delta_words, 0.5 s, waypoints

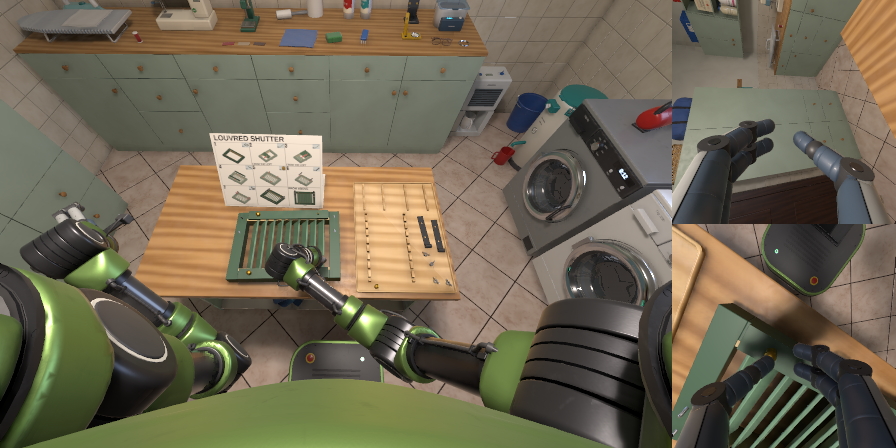R -82 853 295, 1 100 1, -78 1 -62, 20, tips 0 -19 144, 12 18 146, -12 17 147. L -582 509 304, -71 26 66, 16 96 -21, 20, tips 0 19 146, 12 -18 147, -12 -18 147. Base. Camera 932, 0 87 50, 100 0 0

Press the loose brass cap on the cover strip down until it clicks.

R left 1 down 19 near 2 tipnear 1 close 1t500500502i500501500m500500500 L right 0 tipaway 0 close 1t500500500i500500500m500500500 B500500500
